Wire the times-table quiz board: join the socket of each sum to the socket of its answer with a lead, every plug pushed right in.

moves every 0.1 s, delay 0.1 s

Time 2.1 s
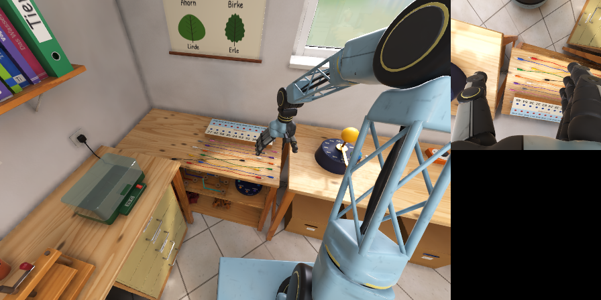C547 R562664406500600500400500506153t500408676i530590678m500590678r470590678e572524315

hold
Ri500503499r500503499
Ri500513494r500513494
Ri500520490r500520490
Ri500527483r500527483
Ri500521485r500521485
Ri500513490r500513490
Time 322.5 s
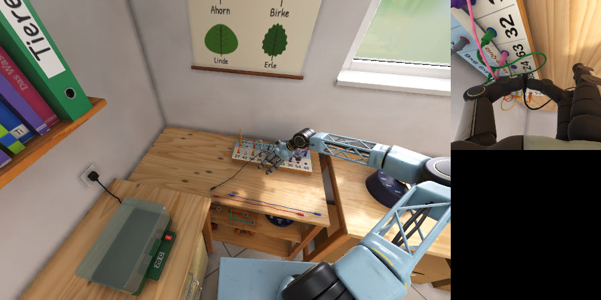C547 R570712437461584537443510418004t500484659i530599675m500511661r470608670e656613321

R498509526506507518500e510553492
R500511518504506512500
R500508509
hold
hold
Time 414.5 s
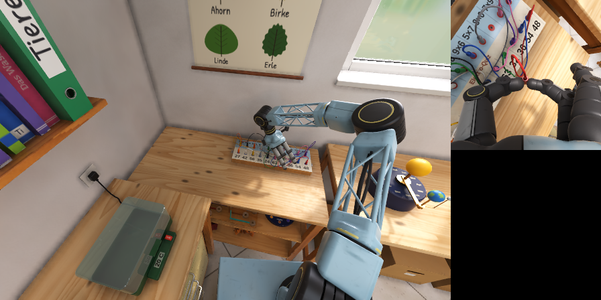C547 R582700431547588487523474406005t500484658i530595676m500512661r470596676e613588355

R539507536510509483500
R539511537510509485500
R537516537509508486500
R532522533508507488500
R524528528507506491500
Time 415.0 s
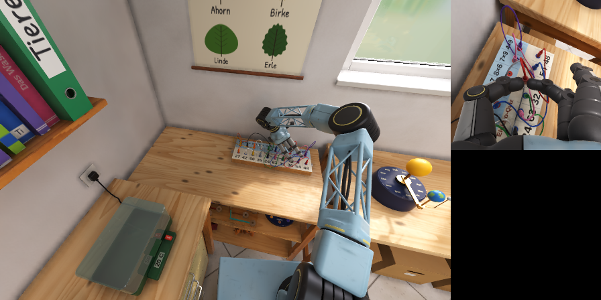C547 R602705449566574490502485401005t500484658i530595676m500512661r470596676e603596364

R515528520505504494500
R507524513503502497500
R503514506
R501506502
hold
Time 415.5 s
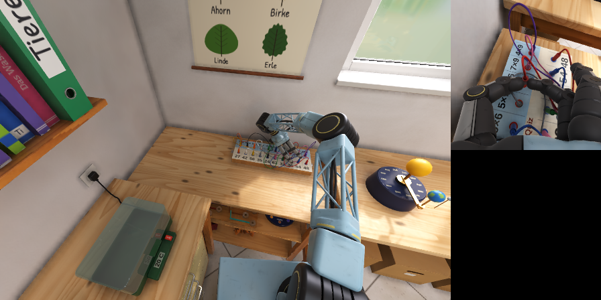C547 R607715457571570490496491401005t500484658i530595676m500512661r470596676e596610370

hold
hold
Ri500507497m500475483r500506497
Ri500514492r500514492
Ri500514492r500514492
Ri500513492r500513492
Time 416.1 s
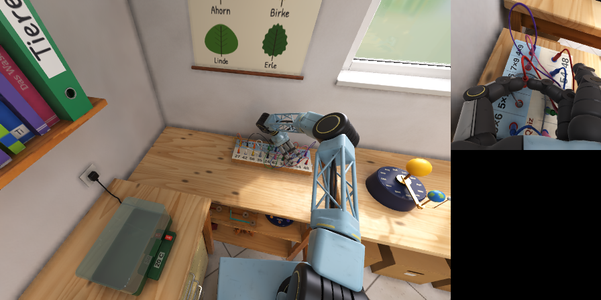C547 R607716457571570491496491400004t500484658i530601673m500512661r470602673e596610370

Ri500513491r500513491
Ri500513490r500513490
Ri500511491r500511491
Rr500507494
hold
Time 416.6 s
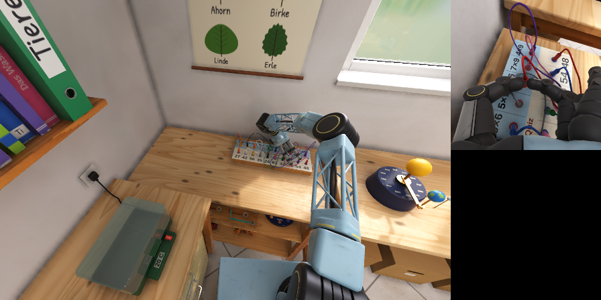C547 R607716457571570491496491400004t500484658i530622659m500512661r470622659e596610370

hold
R500501500500501499500
R500502500502503499500
R499503500503504499500
R500503500503504498500
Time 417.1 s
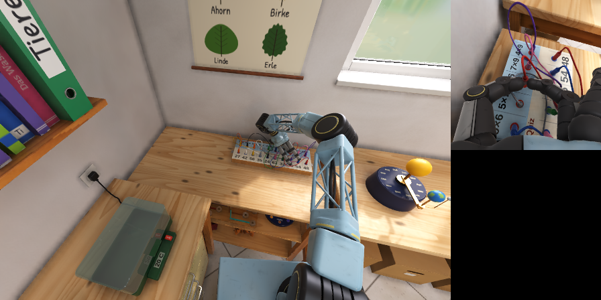C547 R607716457571570490493493400004t500484658i530625657m500512661r470626656e596610370

R499504500502504499500
R499505500501502499500
R500504499
R500503499
R500503500
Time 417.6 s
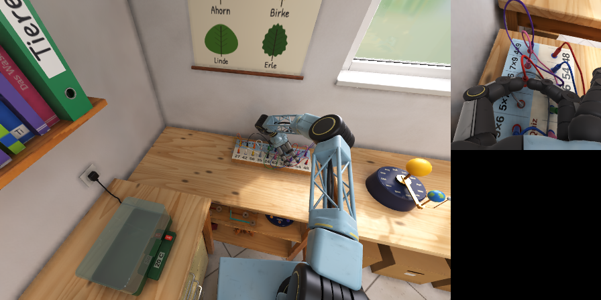C547 R607718457572569489489495401004t500484658i530625657m500512661r470626656e595612372

R501503500
R501503500
R500503499
hold
R500502499
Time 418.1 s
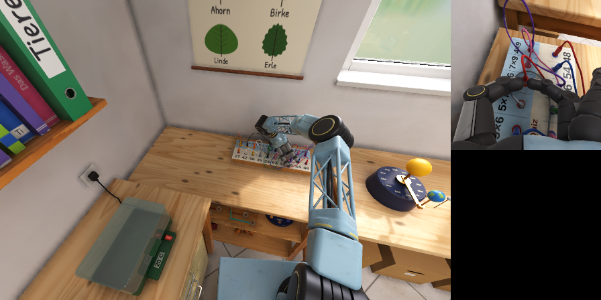C547 R607719457572569489489495401004t500484658i530625657m500512661r470626656e594613372

R501503499
R500503498
R500503498
R500504499
R501506499
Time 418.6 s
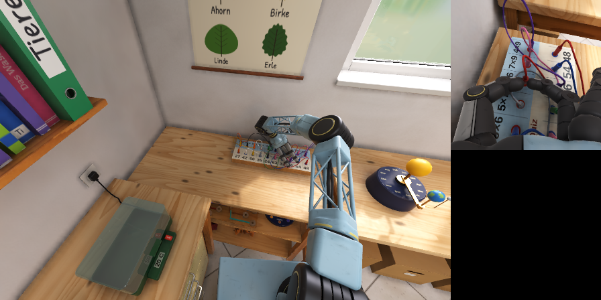C547 R607720457572569489489495401004t500484658i530625657m500512661r470626656e595613372

R500506499
R500499500
hold
hold
hold
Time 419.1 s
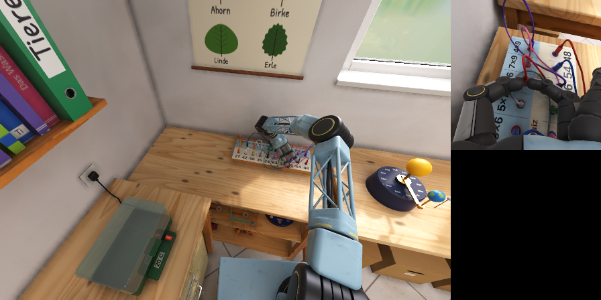C547 R607720457572569489489495401004t500484658i530625657m500511661r470626655e594613372

hold
hold
R500500499
R500501498
R500502498
R500503499
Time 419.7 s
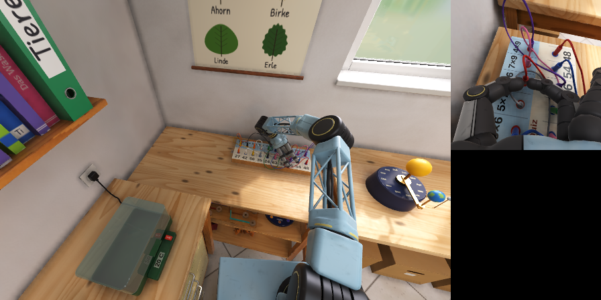C547 R607720456572569489489495401004t500484658i530625657m500512662r470626655e595613372

R500504499
R500504499500500500500
R500504498
R501504498
hold
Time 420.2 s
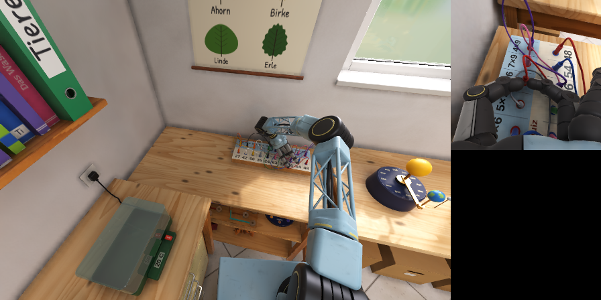C547 R607721456572569489489496401004t500484658i530625657m500512662r470626655e595614372

hold
R500503499t500511494m500479486r500499501
Rt500499499m500503498r500498502
Rt500495500m500508498
Rm500509498
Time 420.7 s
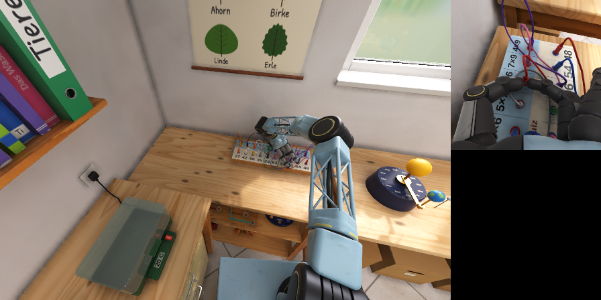C547 R607721456572569489489496401005t500484658i530625657m500512660r470625656e595614372

R500501499501500500500t500495500m500506500
Rm500501501
hold
R502497500499500500500
R503492500498499501500m500499500
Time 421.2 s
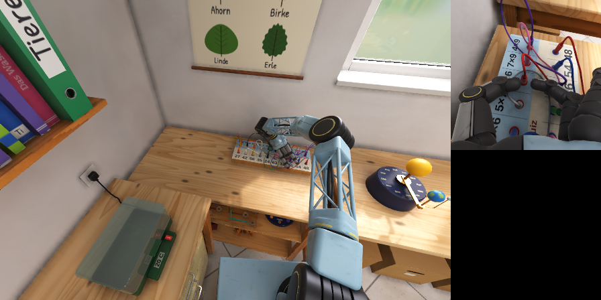C547 R607722456572569490489496401017t500479658i530625657m500519660r470624657e595614372

R505489499498499502500
R506489499497499502500t500501500
R505492499498499501500t500502500
R502496500
Rr500501499
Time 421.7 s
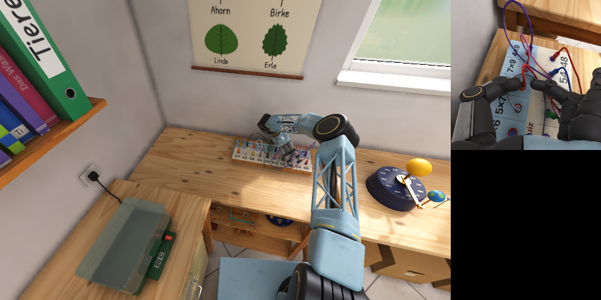C547 R609717455570570488492492401016t500479658i530625657m500518660r470624657e597611370

hold
hold
Rt500503500m500496500
Rt500504500m500495500
Rt500504500m500495500
Rt500499500m500495500
